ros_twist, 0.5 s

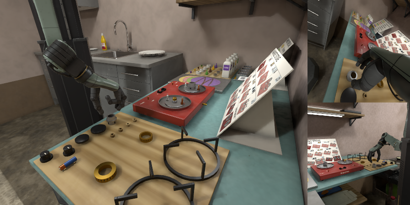R 394 218 80, 0 0 -100, -32 95 0, 50, tips 20 22 148, 31 91 150, 8 91 150, -13 48 79. Base. Camera 1005 258 373, -88 21 -43, 26 97 -4

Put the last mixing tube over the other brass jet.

twist: {linear: {x: 0.000, y: 0.000, z: -0.030}, angular: {x: 0.00, y: 0.00, z: 0.02}}
gripper: {position: 0.050}
thumb: {thumb_x: 0.000, thumb_y: 0.000, thumb_z: 0.000}
index: {index_x: 0.000, index_y: 0.000, index_z: 0.000}
middle: {middle_x: 0.000, middle_y: 0.000, middle_z: 0.000}
ring: {ring_x: 0.000, ring_y: 0.000, ring_z: 0.000}
cmd_vel: {linear: {x: 0.000, y: 0.000}, angular: {z: 0.000}}
